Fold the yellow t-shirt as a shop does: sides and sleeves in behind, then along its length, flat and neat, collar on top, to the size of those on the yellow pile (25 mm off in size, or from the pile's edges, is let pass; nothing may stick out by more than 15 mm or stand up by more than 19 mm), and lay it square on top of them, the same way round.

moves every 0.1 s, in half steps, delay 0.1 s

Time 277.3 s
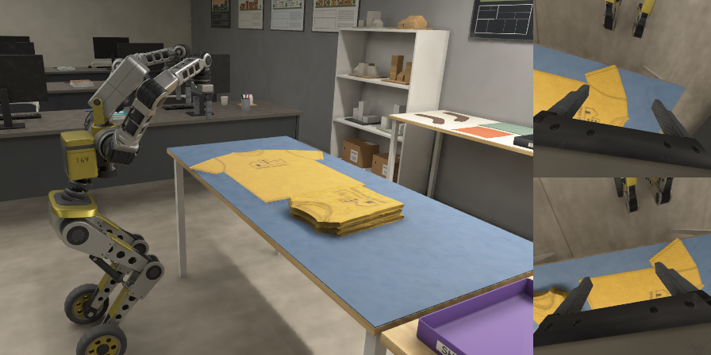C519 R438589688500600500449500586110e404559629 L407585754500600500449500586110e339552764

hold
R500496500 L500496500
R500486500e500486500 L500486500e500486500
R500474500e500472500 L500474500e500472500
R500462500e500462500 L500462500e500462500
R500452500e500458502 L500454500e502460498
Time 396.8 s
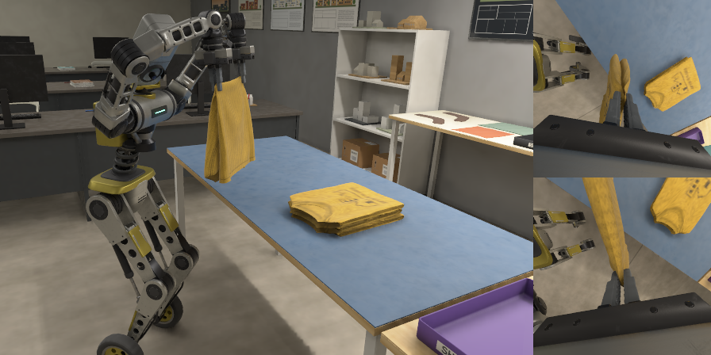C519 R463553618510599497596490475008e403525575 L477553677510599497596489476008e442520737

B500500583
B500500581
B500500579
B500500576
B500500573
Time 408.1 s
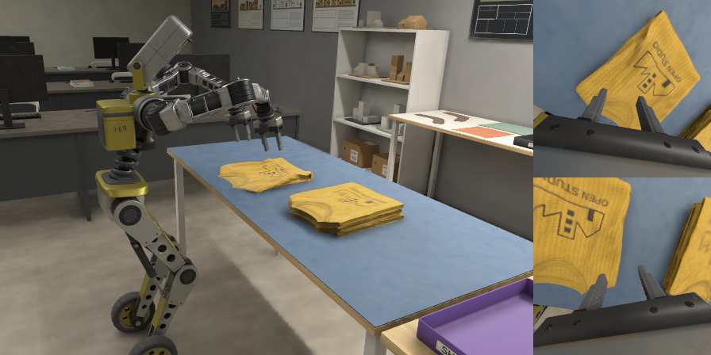C519 R509621685523597500583480448055e480554617 L476626740523597499583480448052e405555779

R467500472503530512500 L460516476504530515500
R467500472503528512500 L462516476502530514500
R469502475503528512500 L464518476503526512500
R470502479505526511500 L464520478503524510500
R472504479503524510500 L468520480503524510500
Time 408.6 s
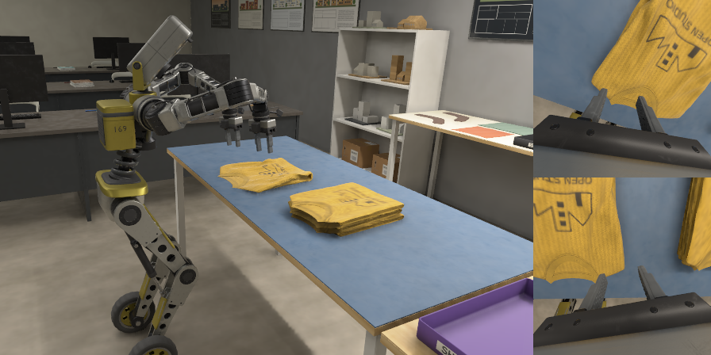C519 R500621678511599498567491426055e479553610 L465631733511599498568491427052e406556779

R474504479503522510500 L470518481503522510500
R478504482501520510500 L474518483503520508500
R480506482501518508500 L475518485503518508500
R481506486501516506500 L479518488501516506500
R483504488503512506500 L481516488501514506500
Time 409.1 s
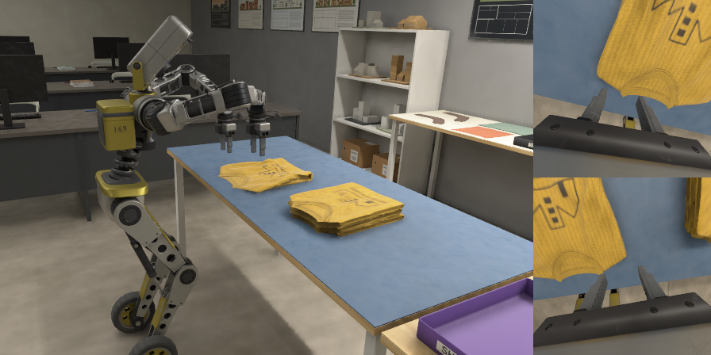C519 R494622672503600499552498415055e477555604 L458636729502600500552498415052e408558778

R489502491502508504500 L487510491502510504500
R496500496500504502500 L494504495
hold
R500500502
hold
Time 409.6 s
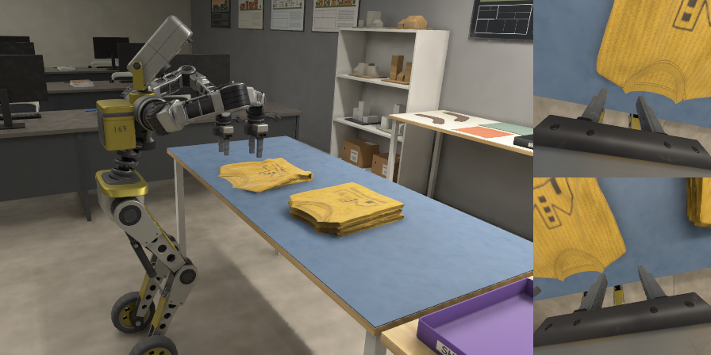C519 R492622671500600500547500412055e477556601 L455638727500600500547500412052e409559777

hold
L500514498
L499530494500500500495
L499548488
L499556486
L498562486e522528486
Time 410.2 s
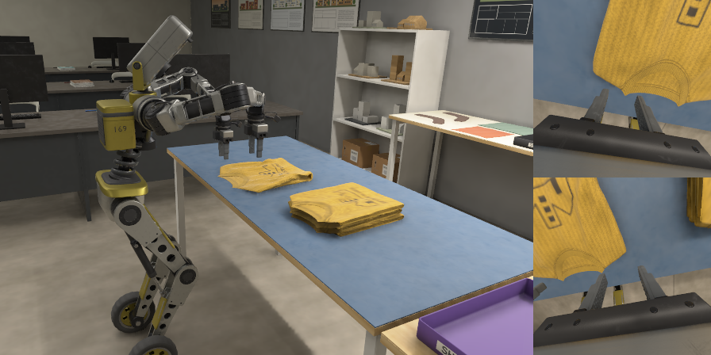C519 R492623671500600500547500412055e477556602 L455644726500600500547500412047e411562776

L498562486e522528484
L499552488e515526490
L499542490e513524489
L499532494e509516493
L500522498
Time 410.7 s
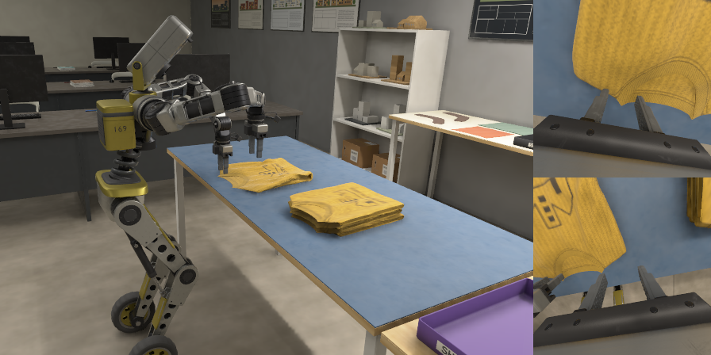C519 R492623671500600500547500412055e477556602 L455659722500600500547500412047e416570773

L500514500
L500510500
hold
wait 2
L500504500498500500492
hold
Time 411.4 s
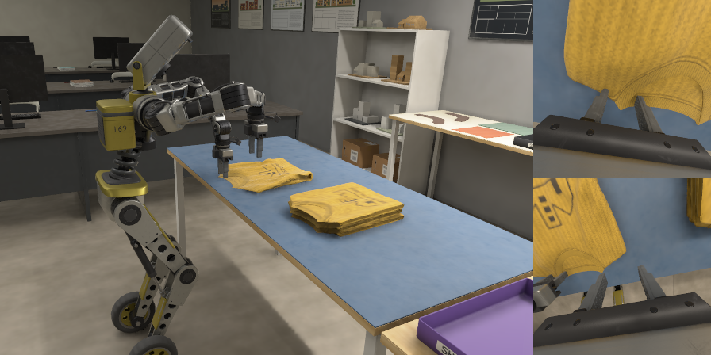C519 R492623671500600500547500412055e477556602 L455662722500600501547500412047e417571772

hold
L500504500
L500504500500500502495
hold
hold
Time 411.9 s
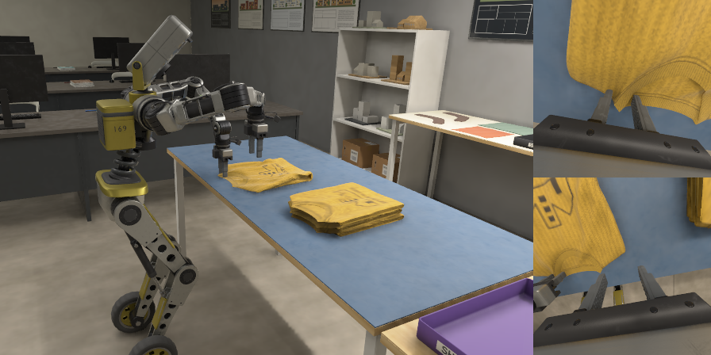C519 R492623671500600500547500412055e477556602 L455662722500600500547500412034e417572772

hold
L500504500498500500493
hold
hold
hold
L500504500500500500494
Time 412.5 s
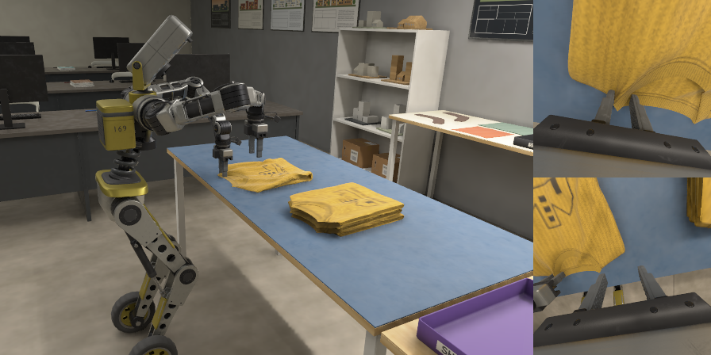C519 R492623671500600500547500412055e477556602 L455662722500600500548500412027e417572772

hold
hold
hold
L500504500500502500494
hold
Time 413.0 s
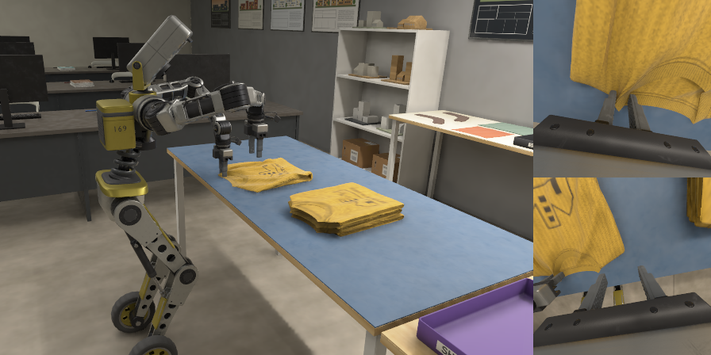C519 R492623671500600500547500412055e477556602 L455662722500600500548500412016e417572772

hold
hold
L498504500500500500492
L498504500500500500492
L498504500498500500495
hold
